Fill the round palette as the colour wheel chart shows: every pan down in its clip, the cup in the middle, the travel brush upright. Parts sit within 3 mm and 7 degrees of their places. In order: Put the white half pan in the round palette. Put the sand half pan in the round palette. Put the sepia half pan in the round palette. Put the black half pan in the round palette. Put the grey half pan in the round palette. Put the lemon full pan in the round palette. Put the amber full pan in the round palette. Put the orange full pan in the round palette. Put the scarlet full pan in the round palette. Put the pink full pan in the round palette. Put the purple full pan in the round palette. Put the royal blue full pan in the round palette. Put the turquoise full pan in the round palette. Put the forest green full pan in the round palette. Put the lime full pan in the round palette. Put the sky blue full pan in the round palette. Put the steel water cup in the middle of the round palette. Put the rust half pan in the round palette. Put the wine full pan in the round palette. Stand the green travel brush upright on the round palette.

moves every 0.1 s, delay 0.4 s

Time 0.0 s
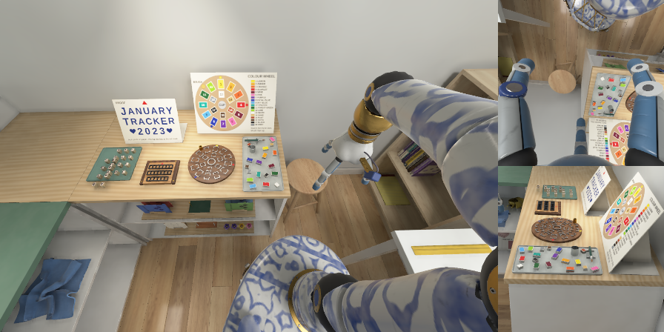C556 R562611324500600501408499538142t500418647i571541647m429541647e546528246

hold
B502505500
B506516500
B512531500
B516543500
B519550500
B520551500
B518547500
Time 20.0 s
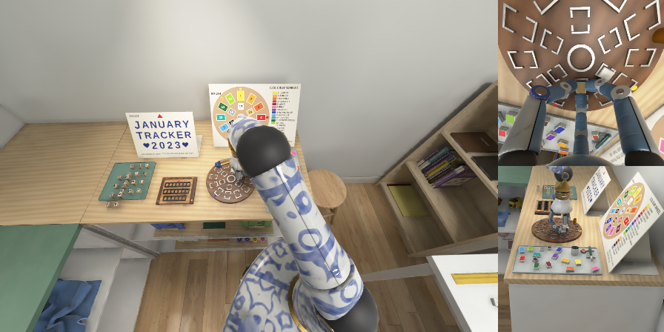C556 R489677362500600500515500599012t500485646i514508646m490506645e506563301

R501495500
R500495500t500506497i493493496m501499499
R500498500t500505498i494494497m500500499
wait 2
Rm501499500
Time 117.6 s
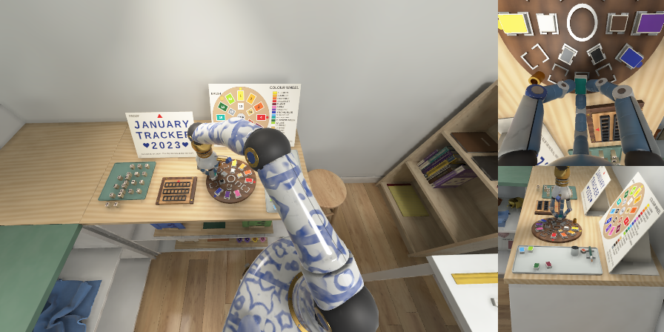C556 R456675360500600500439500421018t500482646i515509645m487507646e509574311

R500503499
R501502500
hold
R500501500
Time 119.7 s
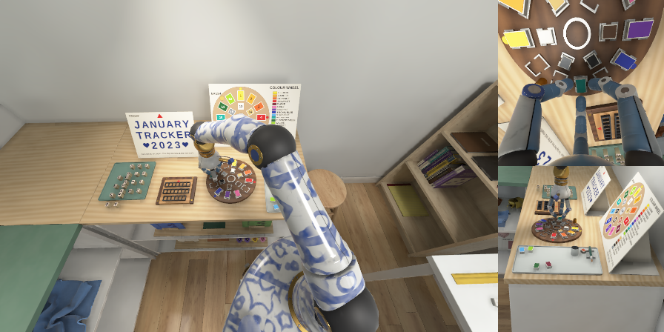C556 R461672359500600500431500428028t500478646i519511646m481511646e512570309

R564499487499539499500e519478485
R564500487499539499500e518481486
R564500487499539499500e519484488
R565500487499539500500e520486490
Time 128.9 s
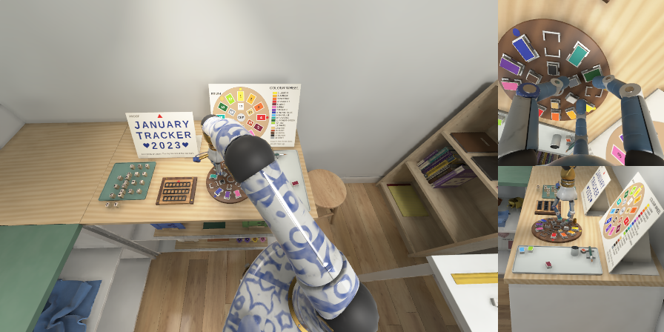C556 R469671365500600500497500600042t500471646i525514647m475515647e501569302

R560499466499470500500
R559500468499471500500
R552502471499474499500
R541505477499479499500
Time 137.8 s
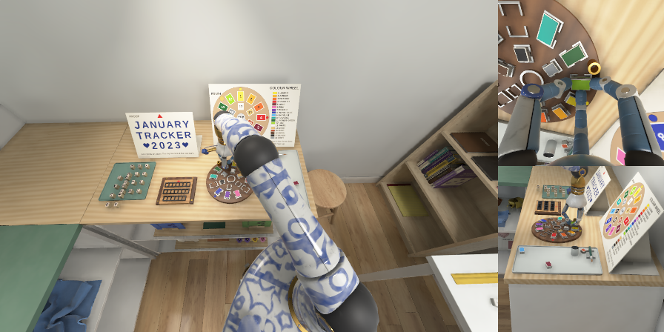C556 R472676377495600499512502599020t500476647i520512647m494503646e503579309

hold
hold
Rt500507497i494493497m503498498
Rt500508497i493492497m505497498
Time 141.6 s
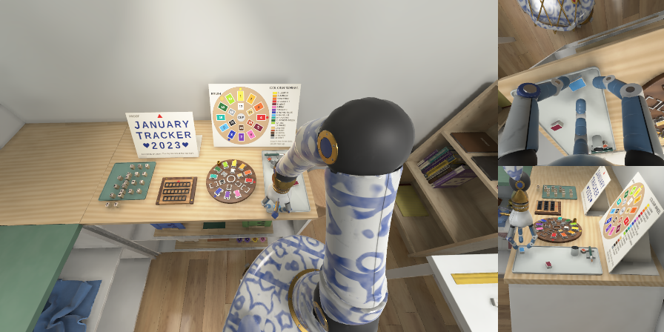C556 R526676325500600500430500572041t500472647i525515646m476514647e533541288

hold
R501500500t500503500i499499500m502499500
R501502500500501500500t500505500i497498500m504498500
R501505500m504498500
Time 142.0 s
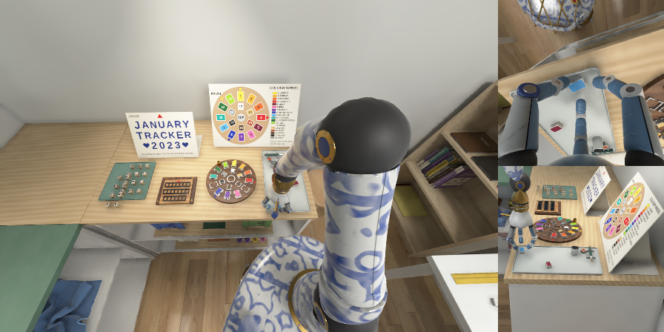C556 R526676325500600500431500572041t500472647i525515646m476514647e533541288

R500507500i497498500
R500507500t500502499i498498499m503498499
R500505500t500506498i494496498m507496497
R500503501t500501500i501500500m501500500
R500501503t500502499i497499499m503498499
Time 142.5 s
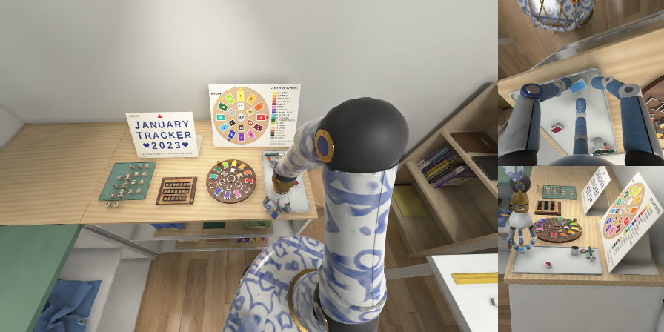C556 R527677325500600500431500573034t500476647i523513646m478512647e533541289

R500501503t500497501i501501501m497502501
Rm497501501
hold
R500500500
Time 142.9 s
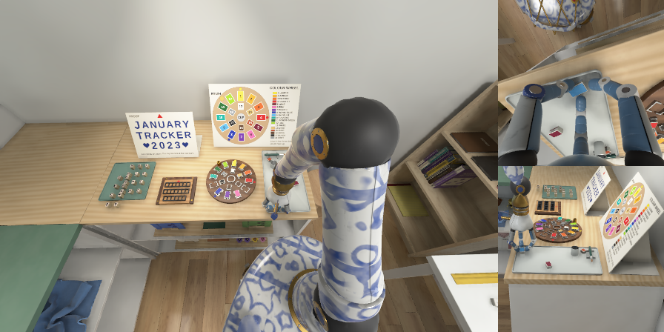C556 R526680325500600500431500573025t500480645i519511645m483510645e532543291

hold
hold
Rt500504500i497498500m504498500
hold
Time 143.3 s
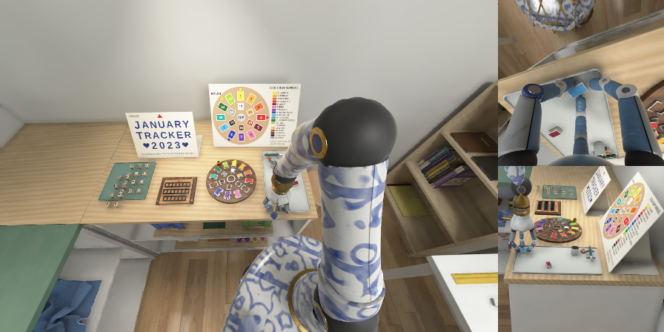C556 R526680326500600500431500573030t500477646i520512646m480511646e532543292

Rt500504500m504498500
Rt500504500i497498500m504498500
Rt500499500i497498500m500501500
Rt500499500i497498501m499500500
Rt500503499i499499499m503497498
Rt500507498i495497497m508495497
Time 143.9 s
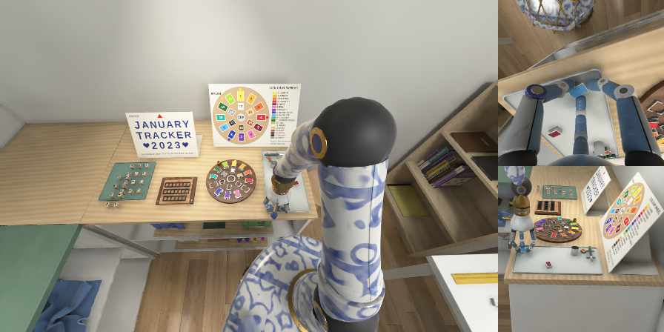C556 R526680326500600500431500573023t500481646i517510646m483510647e532543292

Ri496498497
hold
R500496500
R500490500
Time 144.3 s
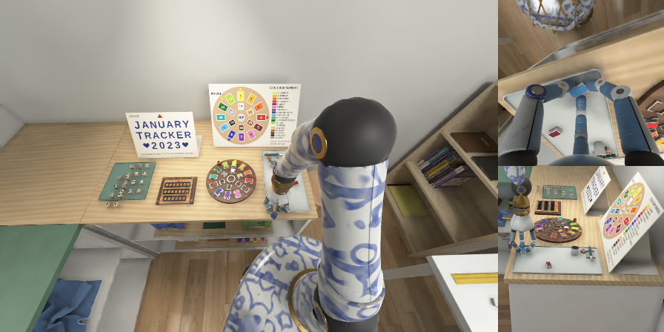C556 R526680326500600500431500573021t500481647i515508647m483510647e532543292

R495484502m506495497
R485481505500499500500
R472483510500498500500
R459490514500497499500
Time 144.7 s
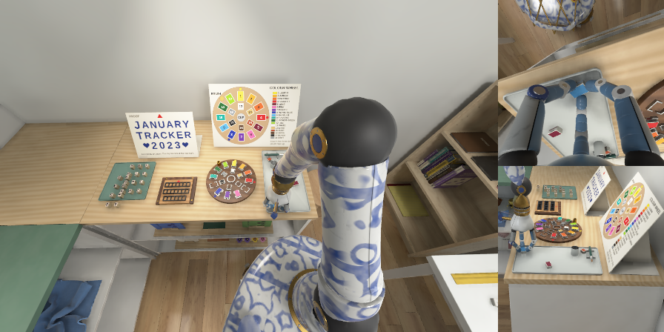C556 R526679326500600500431500573018t500483646i514508645m485510647e532543291

R449496518500496500500
R441499520500496500500
R438499521500496500500
R436500522500496500500t500506497i495498498m507494496
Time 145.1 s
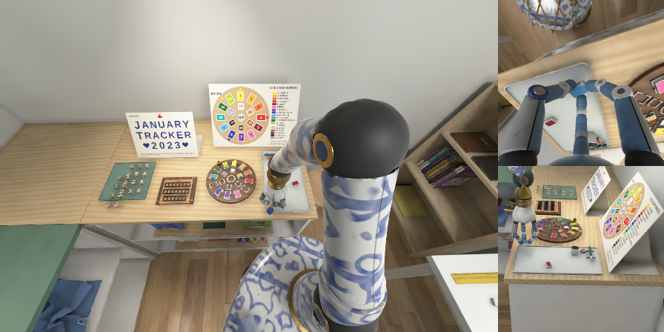C556 R520672328500600500430500572018t500483646i514508645m485510647e531540286

R437501522500496501500t500505498i496499499
R437501522501496501500t500506497i495498498e468525510
R440500521501496501500m508494495e469526508
R449501518501496501500t500507497i494497497m509493495
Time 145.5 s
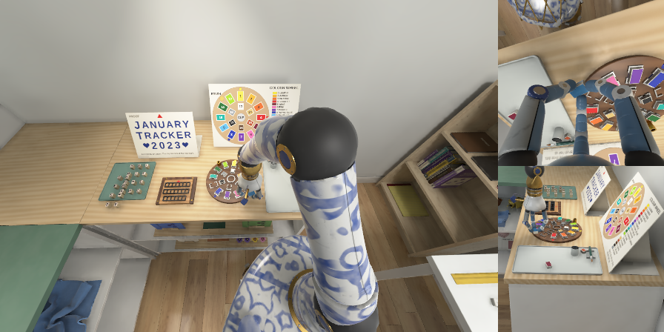C556 R497671336501600500426501568018t500483646i514508645m485510647e519546289

R462502514
R474503510501499501500
R483503506501499501500
R492505503t500505498i496498499m507494497
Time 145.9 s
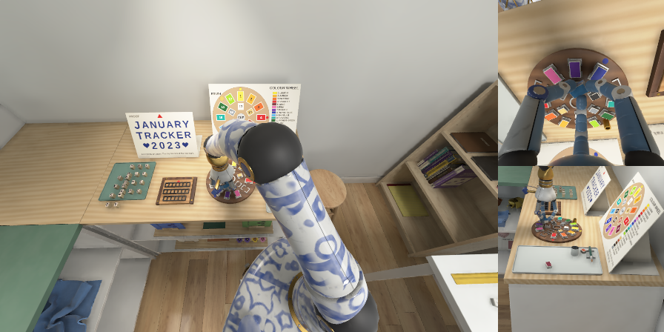C556 R471671344501600499423501563018t500483646i514508646m485510646e506556294

R499505501t500504498i498499499m506495497
R501504501
R501503500
R500502500
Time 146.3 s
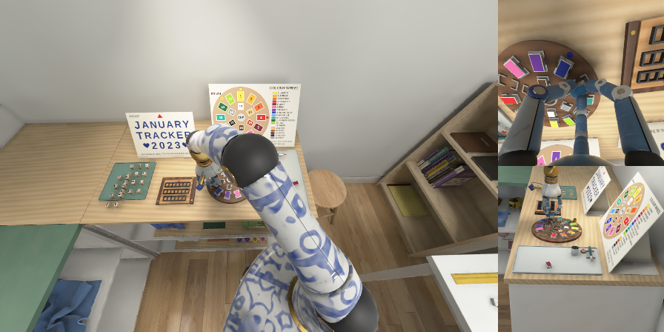C556 R458673348501600500421501561018t500483646i514508645m485510646e500564296

R500502500
hold
hold
hold
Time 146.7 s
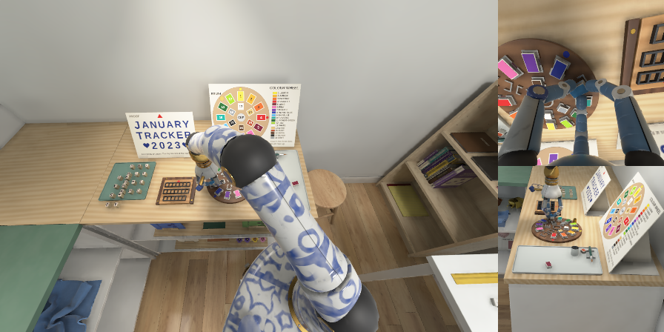C556 R457674349500600500421500561019t500483646i514508646m485510646e499565297

R500500500
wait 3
R501501499500503500500
R502502499499506500500
R501502500
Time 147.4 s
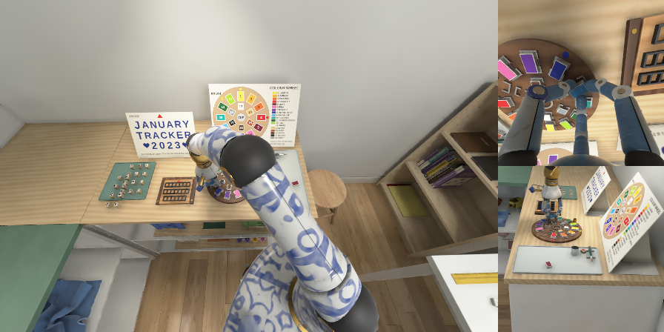C556 R457675349500600500421500561019t500483646i514508645m485510646e499565297

R501503500500502500500
R500504500
R500504500
R500503500
hold
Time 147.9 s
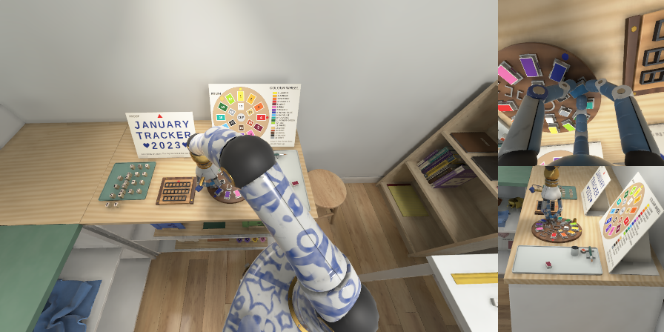C556 R458676349500600500424500565019t500483646i514508645m485510646e499566297

hold
R500501500
Rt501506498i496498499m507494496
Rm508493496
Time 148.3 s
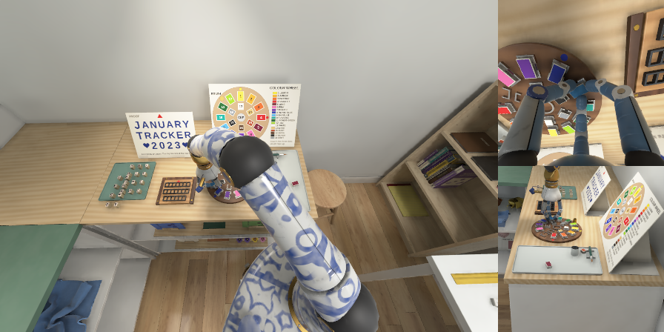C556 R458677349500600500424500565018t500483646i514508645m485510646e499566297

Rt501507497i495497498m509493495
Rt501507497
Rt501505498i496498499m507495497
Rt500502499i499500499m502498499
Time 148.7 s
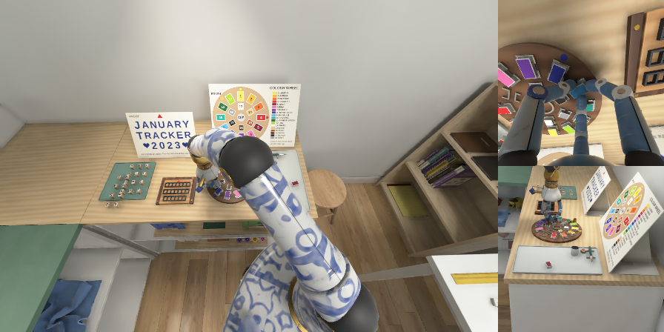C556 R458677349500600500424500565018t500483646i514508646m485509646e499566297

Rt500499500i501500500m499500500
Rt500499500i501501500m499501500
Rt500498500i502501500m498501500
R501499500t500498500i502502500m497502500
R500497500t500494500i505503500m494503501
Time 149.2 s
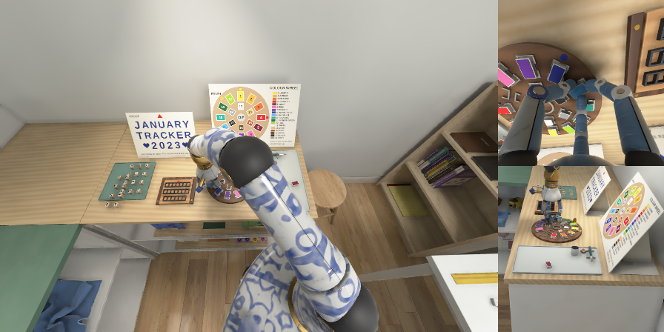C556 R458677349500600500424500565018t500482646i514508646m485510646e498566297

R500493500t500493500i506504501m492504501
R501488501t500495500i506503501m495502501
R509484503m497501500
R518483507i502501500
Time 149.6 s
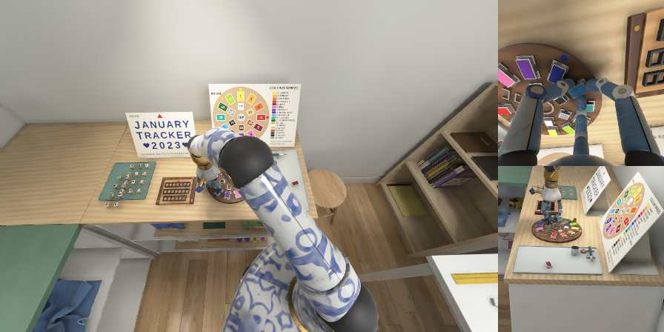C556 R458677349500600500424500565023t500480647i516509646m484510646e499566297

R530486512
R540491516
R549496519
R553499520
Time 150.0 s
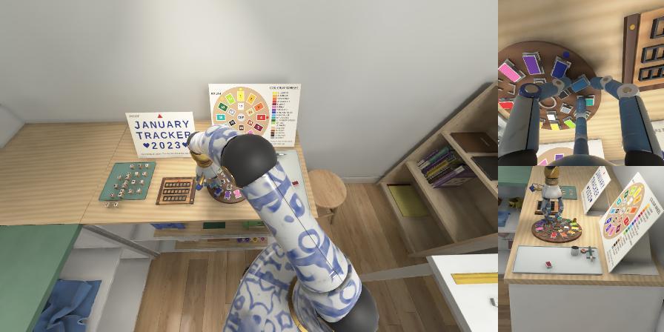C556 R459673349500600500424500565037t500473647i522513647m477513647e500564297

R555500521
R554500521
R555499522
R555499522
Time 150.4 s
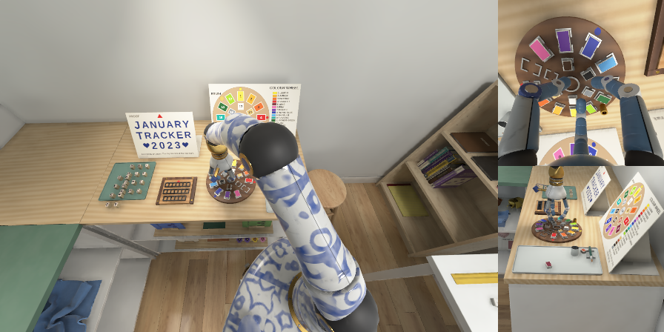C556 R475669356500600500424500565037t500473647i523513647m477514646e509559299

R555500522
R554500521e523505511
R548500519e519506510
R539501515
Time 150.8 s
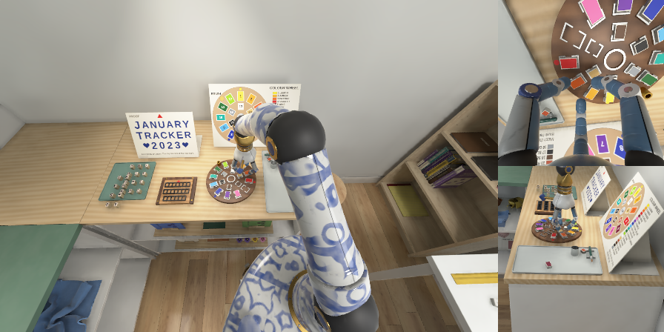C556 R497669365500600500424500565038t500473647i523513647m477514646e520557304

R529502511
R520503508
R510503504
R503502501
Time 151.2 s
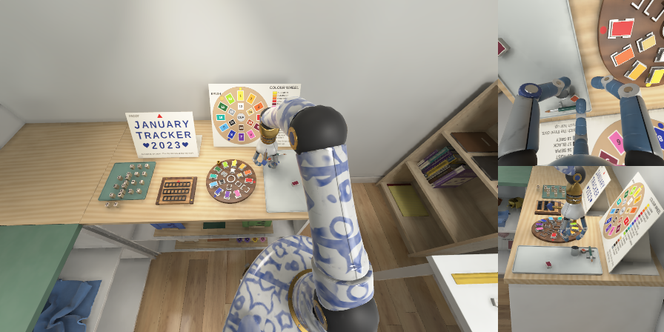C556 R519669374500600500424500565038t500473647i523513647m477514646e530559308

R500501500
R500501500
hold
hold
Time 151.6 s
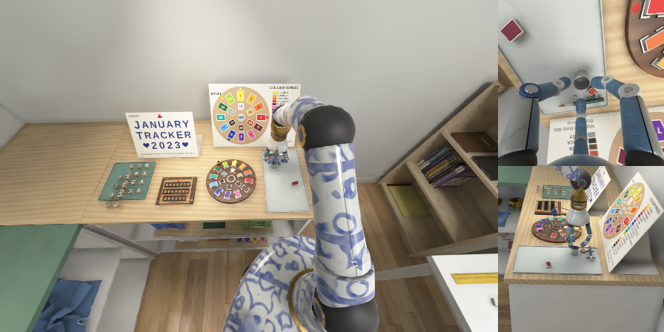C556 R528670377500600500424500565038t500473647i523513647m477514646e535561311

hold
R498506499
R498512499
R498514499
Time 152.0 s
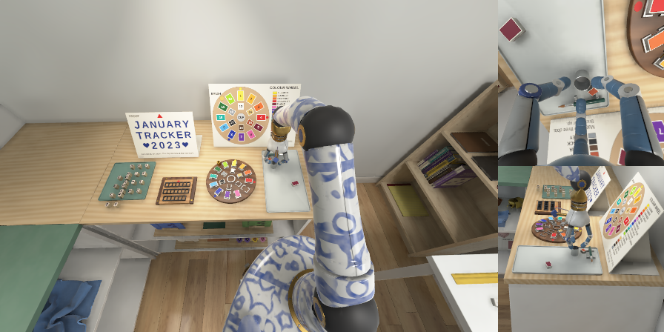C556 R528671377500600500424500565038t500473647i523513647m477514646e535561311

R500511500
R500508500
R500504500
R500502500
hold
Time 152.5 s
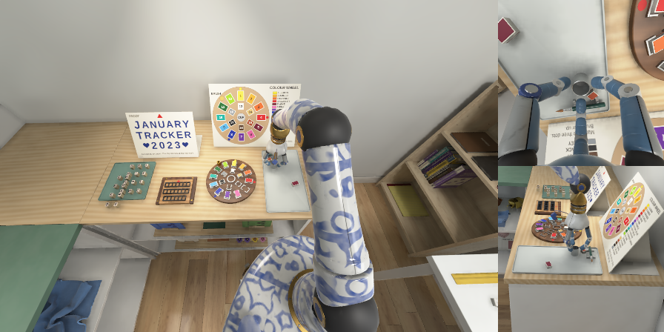C556 R528674377500600500424500565038t500473647i523513647m477514646e534563312

hold
hold
Rt500505500i496498500m504498500
hold
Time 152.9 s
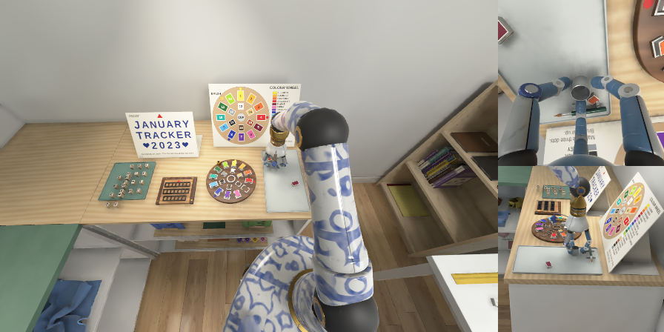C556 R528677377500600500424500565038t500473647i523513647m477514646e534564313

Rt500505500i496498500m504498500
Rt500505500i496498500m504497500
Rt500501500i499500500m501499500
Rt500503498i495497498m504497498
Rt500506497i491495496m508495496
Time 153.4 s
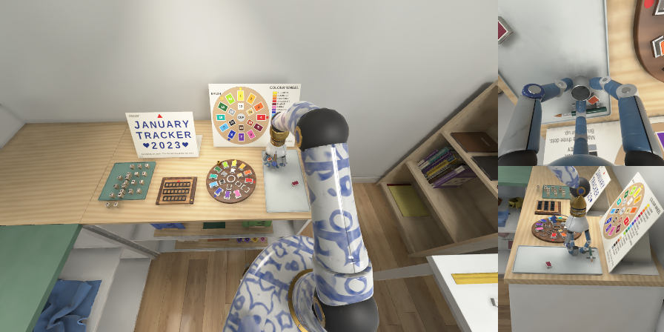C556 R528677377500600500424500565030t500478647i520512647m480512647e534564313

Rt500507497i491495496
R500496500i492495496
R500489500
R495484498m508496497
R487481494
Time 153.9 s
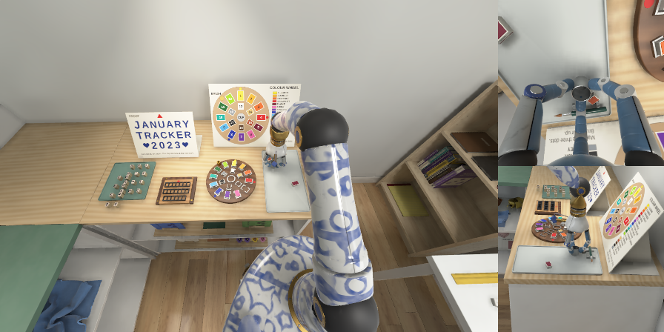C556 R528677377500600500424500565026t500480646i518511646m481510646e534564313

R475484490
R463488485
R454494481
R447498479
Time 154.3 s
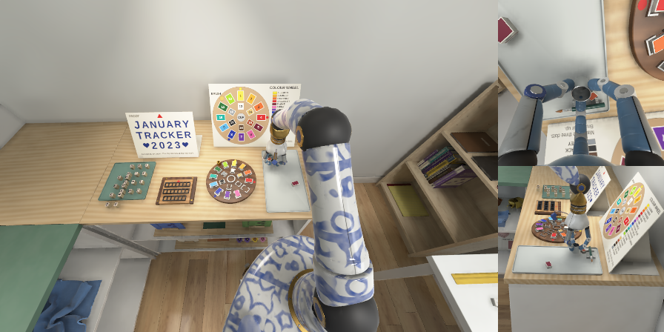C556 R527673377500600500424500565025t500480646i518510646m482510646e534562312

R444500478
R443500477
R446499478
R454500482
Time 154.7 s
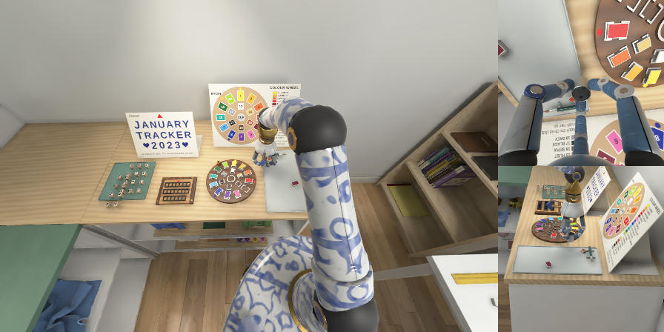C556 R513668371500600500424500565025t500480646i518510646m482510646e527558306

R465501486
R475503490
R485504494
R494505497
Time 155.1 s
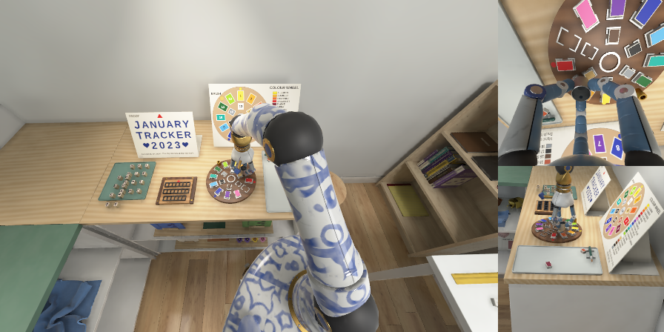C556 R490668362501600500424500565025t500480646i518510646m482510646e516557302

R498505499
R500504500
hold
R501502500
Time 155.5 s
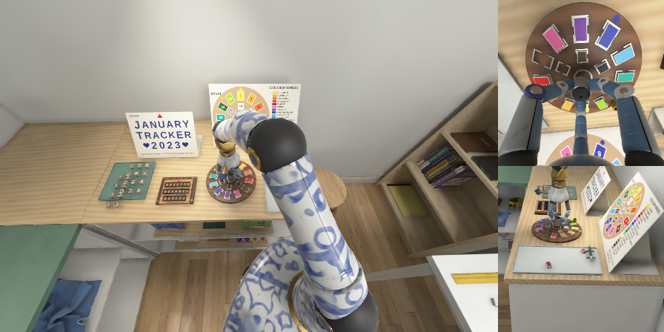C556 R478669357501600500424500565025t500480646i518510646m482510646e511559300

hold
R500502500
hold
hold
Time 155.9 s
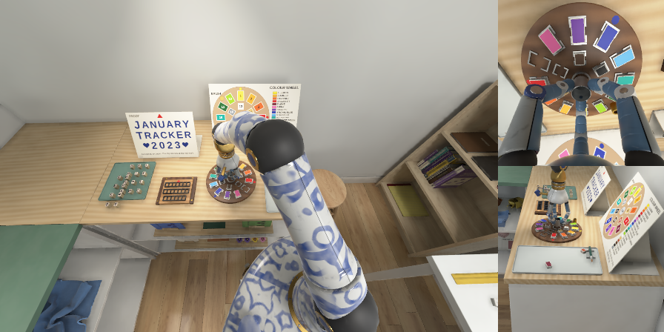C556 R478671357500600500424500565025t500480646i518510646m482510646e510559300

hold
hold
R500503500i493494497
R500506501
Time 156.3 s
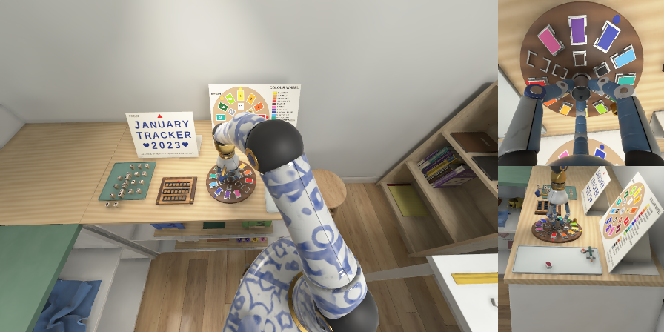C556 R478672357500600500424500565025t500480646i518510646m482510646e510560301

R500508501
R500507500
R500504500
R500502500
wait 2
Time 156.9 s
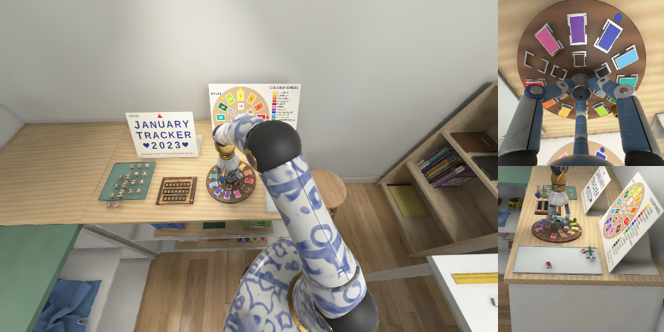C556 R478674357500600500424500565025t500480646i519510646m482511646e510561301

Rt500506498i492496496
hold
hold
Rt500503499i496498499m504498499
